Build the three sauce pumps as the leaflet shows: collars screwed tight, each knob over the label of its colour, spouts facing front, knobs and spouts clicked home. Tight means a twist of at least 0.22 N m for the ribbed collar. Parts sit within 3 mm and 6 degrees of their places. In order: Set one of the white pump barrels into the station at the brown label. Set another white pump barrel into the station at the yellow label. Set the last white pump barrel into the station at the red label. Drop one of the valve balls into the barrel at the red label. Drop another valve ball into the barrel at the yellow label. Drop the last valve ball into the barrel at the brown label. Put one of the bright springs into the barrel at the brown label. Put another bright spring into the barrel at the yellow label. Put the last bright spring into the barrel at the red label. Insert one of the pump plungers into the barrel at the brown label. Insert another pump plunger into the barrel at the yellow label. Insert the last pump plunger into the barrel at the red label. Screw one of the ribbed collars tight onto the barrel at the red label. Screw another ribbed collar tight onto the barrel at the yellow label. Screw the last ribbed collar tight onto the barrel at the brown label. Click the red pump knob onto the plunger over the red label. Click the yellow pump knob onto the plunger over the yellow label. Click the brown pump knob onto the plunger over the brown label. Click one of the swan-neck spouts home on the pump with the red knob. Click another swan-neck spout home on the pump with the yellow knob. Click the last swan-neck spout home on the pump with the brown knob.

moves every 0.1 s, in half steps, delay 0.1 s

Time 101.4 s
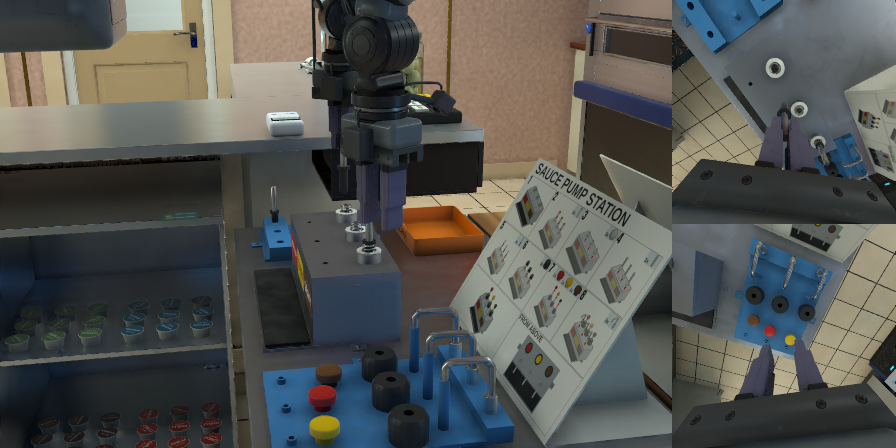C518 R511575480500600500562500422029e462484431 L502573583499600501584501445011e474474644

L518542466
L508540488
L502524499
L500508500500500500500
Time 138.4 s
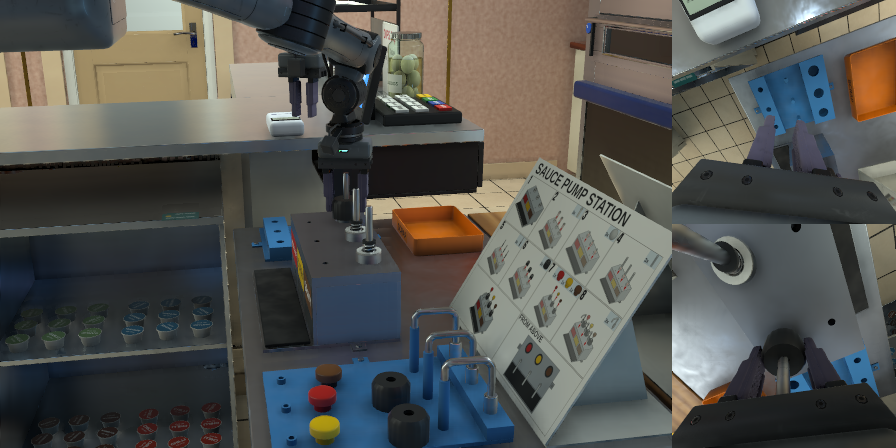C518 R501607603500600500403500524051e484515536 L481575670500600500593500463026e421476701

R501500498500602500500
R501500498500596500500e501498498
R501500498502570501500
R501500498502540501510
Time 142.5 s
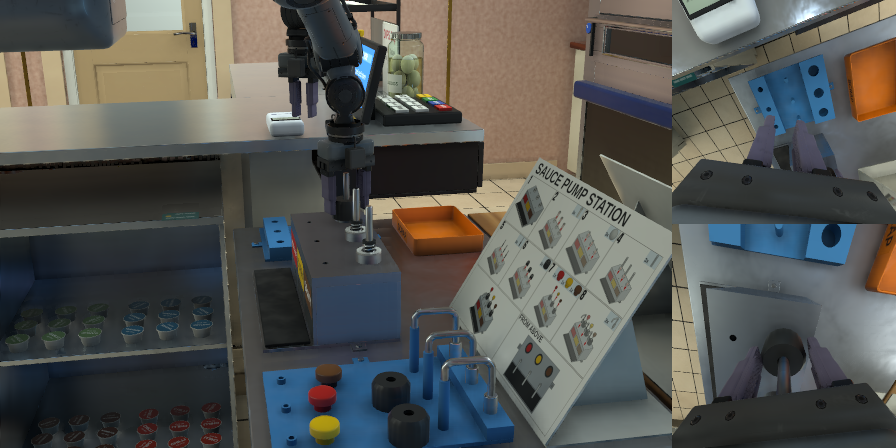C518 R502607602500600500589500546054e486499541 L481575670500600500593500463026e421476701

hold
hold
R500500500500502500494
hold
R500500500500500500500
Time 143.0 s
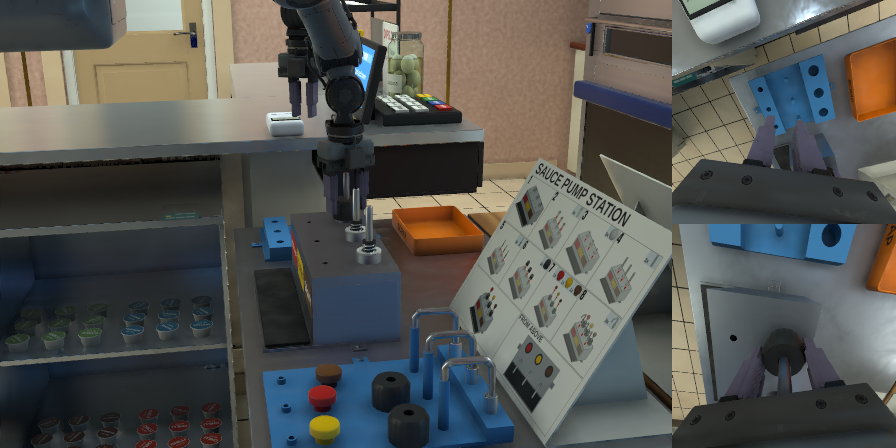C518 R501607602500600500589500545051e486499541 L481575670500600500593500463026e421476701

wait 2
R500500500500542500500
R500500500500584500500
R500500500500600500500
R502500501500600500500
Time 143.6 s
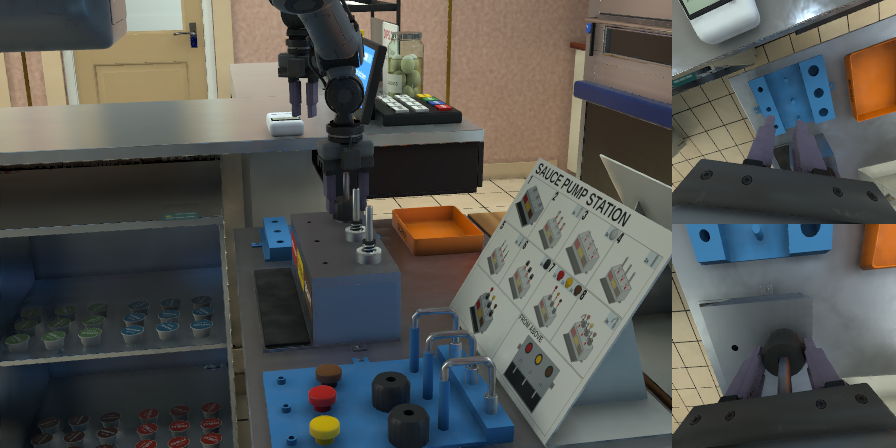C518 R501608602500600500599500516050e486502540 L481575670500600500593500463026e421476701

R502500501500598500500
R502500501500600500500
R502500501500600500500
R502500501500600500500
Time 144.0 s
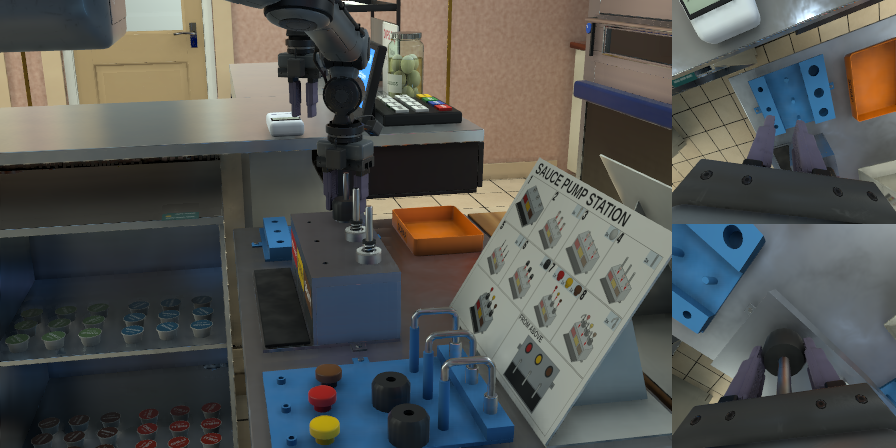C518 R501608602500600500582500443050e486508538 L481575670500600500593500463026e421476701

R502502501502600501500
R502502501502600501500
R502502501500600500500
R502502501500600500500
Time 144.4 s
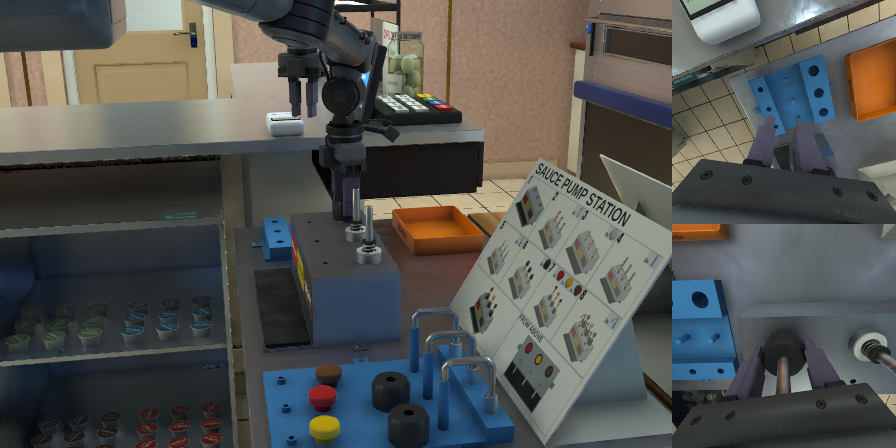C518 R501608602500600500521500402050e484514536 L481575670500600500593500463026e421476701

R502502501502600501500e499510496
R502502499502600501500
R502502499500600500500e501502498
R502502499500600500500e502496499
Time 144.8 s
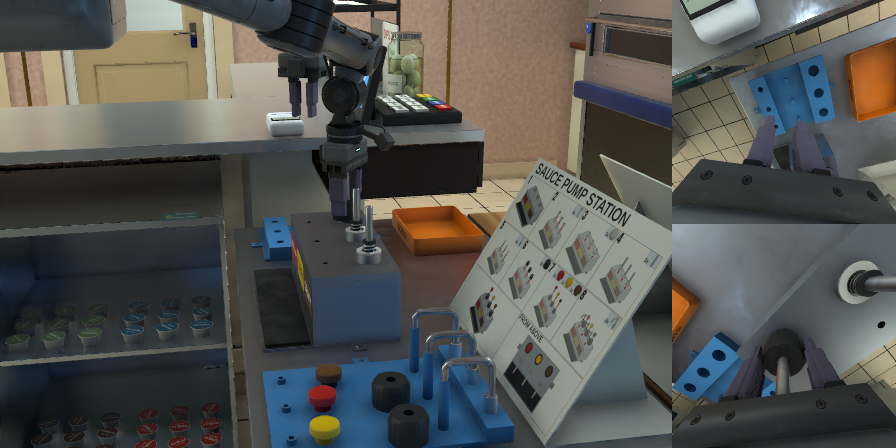C518 R501608602500600500447500415050e483517536 L481575670500600500593500463026e421476701

R502502499500600500500
R502502499500600500500e500500500
R501502498500600500500
R501502498500600500500e500500500
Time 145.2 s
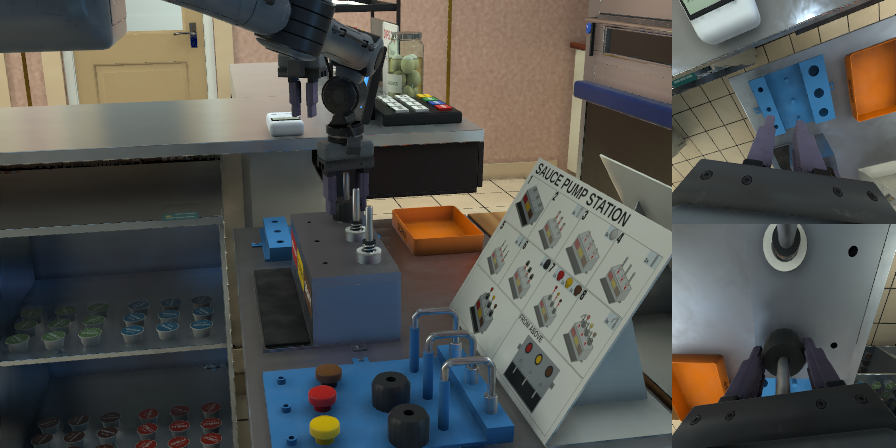C518 R501608602500600500403500475050e484517536 L481575670500600500593500463026e421476701

R501502498500600500500e502496501
R501502498500596500500e502498501
R501502498500580500500
R501502498500564500500e500502500
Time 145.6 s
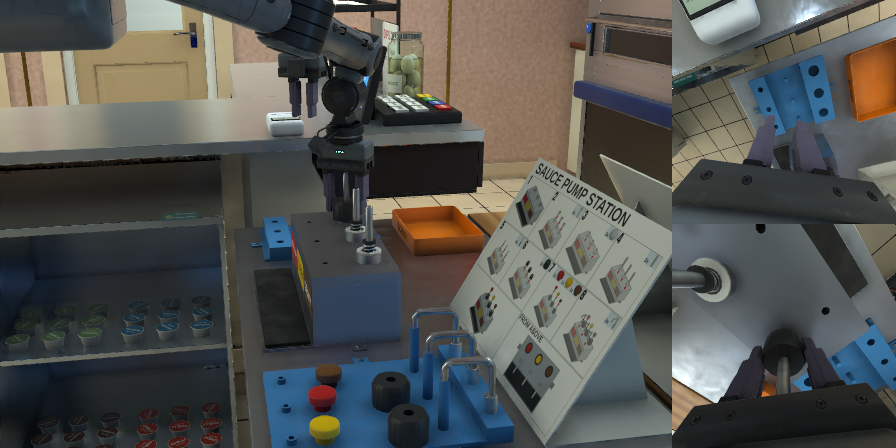C518 R502608602500600500412500548050e484517536 L481575670500600500593500463026e421476701

R501500498499558502500
R502500501500560500500e498502501
R502500501500560500505
R500500500500554500500
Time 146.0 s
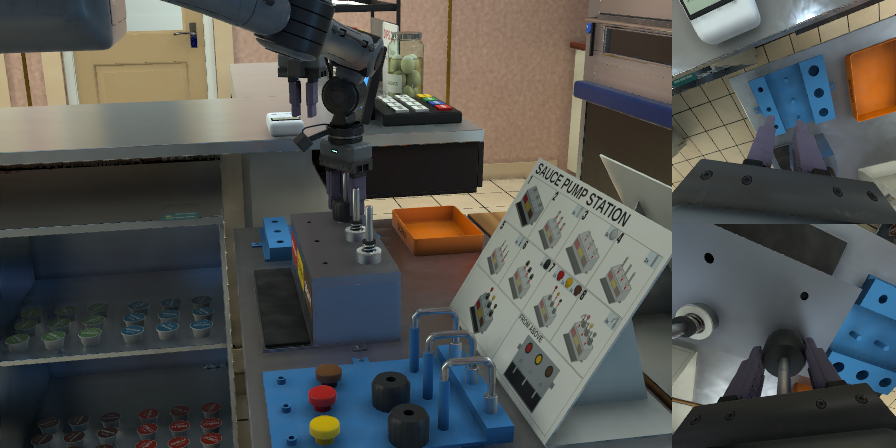C518 R501608602500600500441500581052e483517536 L481574670500600500593500463026e421476701

R501500498500534500504
hold
hold
R500500500500504500500
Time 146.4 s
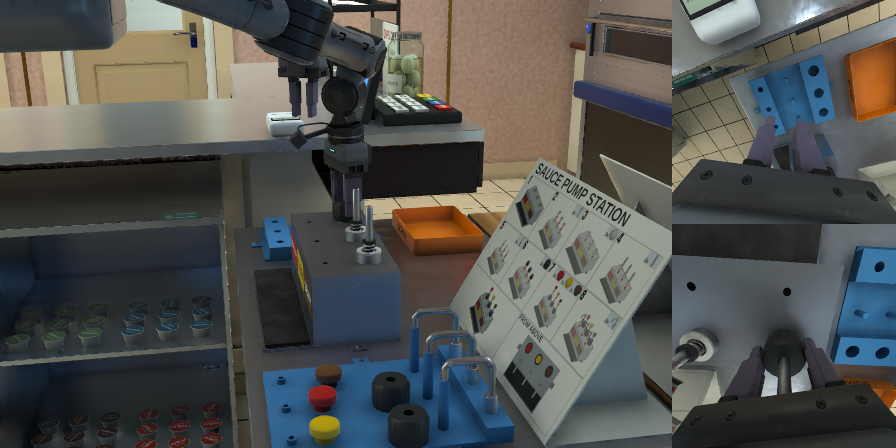C518 R501608602500600500462500593051e483519535 L481575670500600500593500463026e421476701

hold
hold
R500500500500504500516
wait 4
R500500500
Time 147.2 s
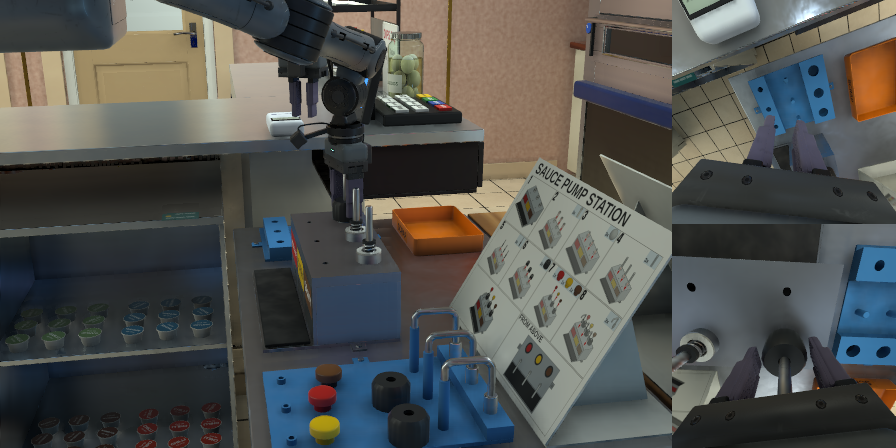C518 R502608602500600500464500593067e483519535 L481575670500600500593500463026e421476701

hold
hold
R500492500500480500500e509478498
R500482500500458500500e516458501
R503474497500442500500e519452499
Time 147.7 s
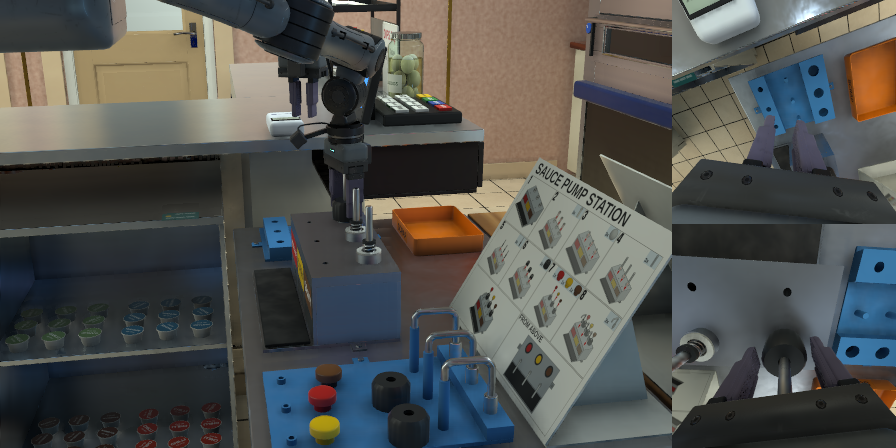C518 R501607602500600500459500591067e484517535 L481575670500600500593500463026e421476701

R500472494500432500500e517458491
R501470488500428500500
R501470482500428500500
R504470472499428502500
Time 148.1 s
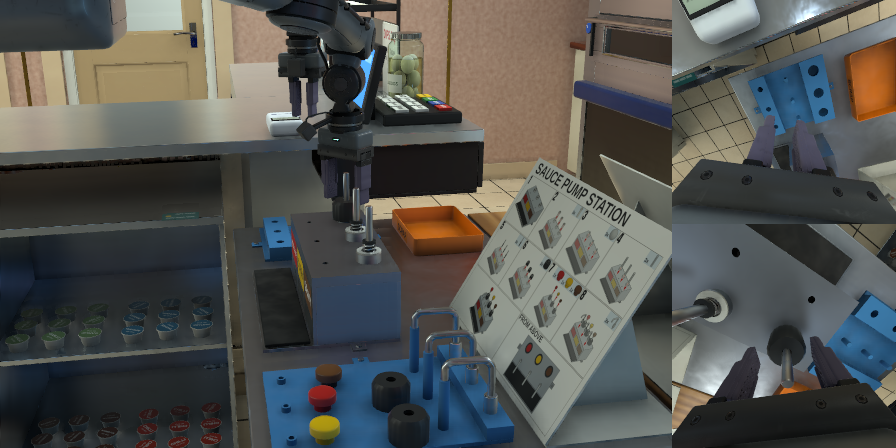C518 R502601601500600500420500561067e488508534 L481575670500600500593500463026e421476701

R504470457500430500500
R509472434500438500500e531450438
R511474414500446500500e531440422
R510476403500448500500e526448412
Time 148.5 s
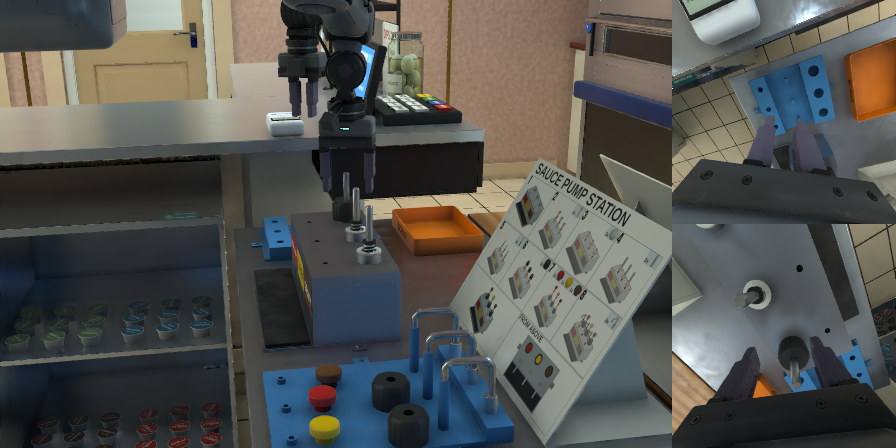C518 R503595591500600501401500513067e493499524 L481575670500600500593500463026e421476701

R509478398499450502500
R511476399499450502500
R511476399498450499500
R510478401500448500500
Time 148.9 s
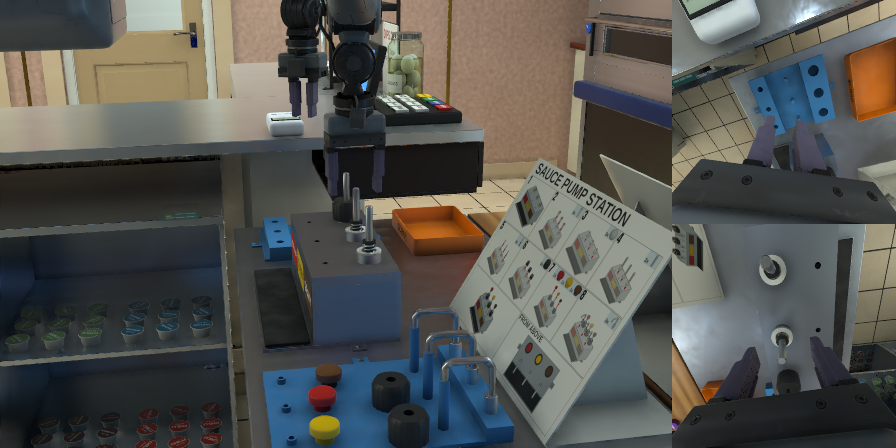C518 R505590569500600501403500474067e497489503 L481575670500600500593500463026e421476701

R510480403500448500500
R512484403500452500500
R512492403498456501500
R510506403498458501500
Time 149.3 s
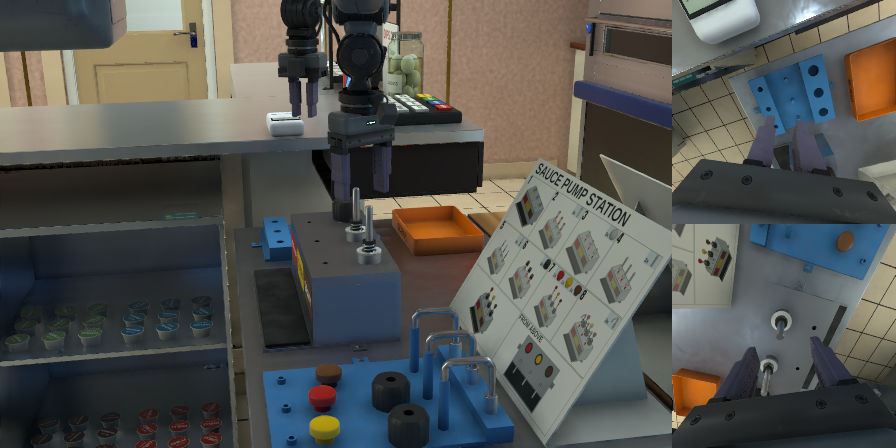C518 R507585548500600501420501439067e496483483 L481575670500600500593500463026e421476701

R510522403500456500500
R510544409500456500500
R509560419500456500500
R507568425500458500500
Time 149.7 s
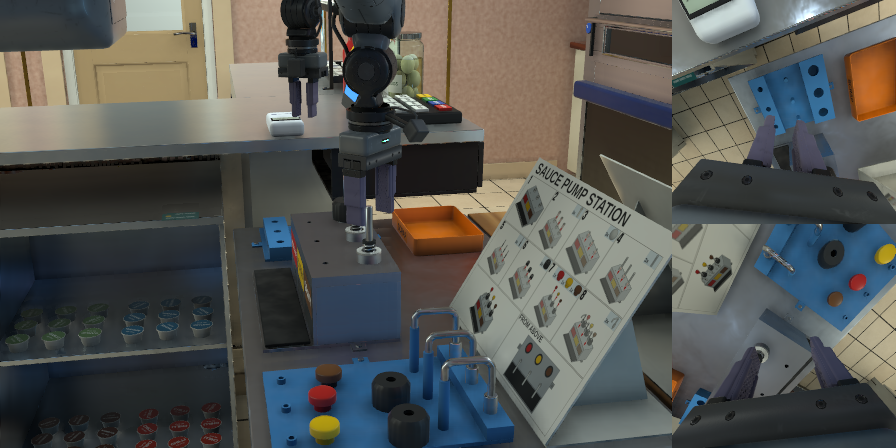C518 R510590527500600500445500417067e491483467 L481575670500600500593500463026e421476701

R507570425500462500500e476542453 Le500502500
R508572423501462498500e472550452
R508572423501462498500e473548459
R509570426500464500500e476540468 Le502492499
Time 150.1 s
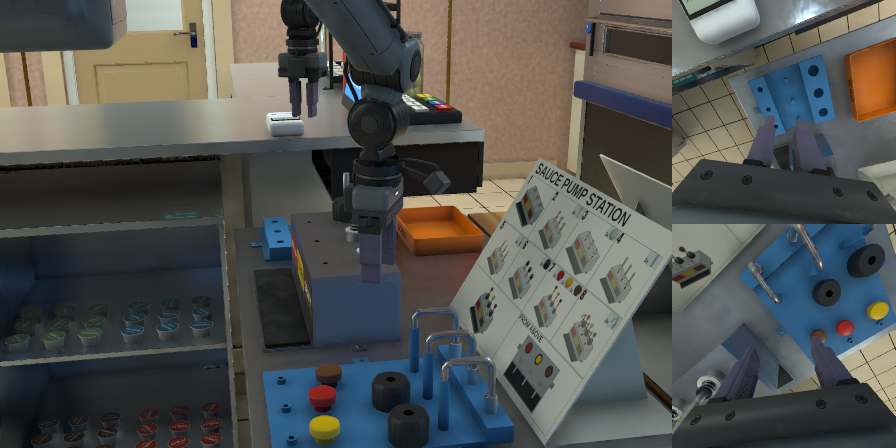C518 R511605510500600500472500404067e486491457 L481575670500600500593500463026e421476701

R509570426500464500500e478538475
R509568428501464498500e474542474
R505562433501466498500e477538479
R505548447500474500500
